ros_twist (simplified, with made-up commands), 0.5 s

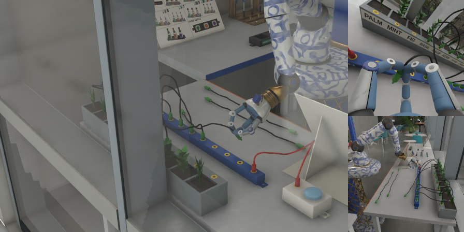R 606 163 110, 86 -14 -48, -15 -99 2, 2, tips 0 -14 133, 1 2 133, -10 5 131. Base. Camera 1644 1354 1013, -50 -73 -47, -81 59 -5

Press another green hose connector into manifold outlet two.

twist: {linear: {x: 0.056, y: -0.010, z: -0.035}, angular: {x: -0.20, y: -0.57, z: 0.03}}
gripper: {position: 0.000}
thumb: {thumb_x: 0.000, thumb_y: 0.003, thumb_z: -0.001}
index: {index_x: 0.000, index_y: 0.000, index_z: 0.000}
middle: {middle_x: 0.002, middle_y: -0.001, middle_z: -0.001}
cmd_vel: {linear: {x: 0.000, y: 0.000}, angular: {z: 0.000}}
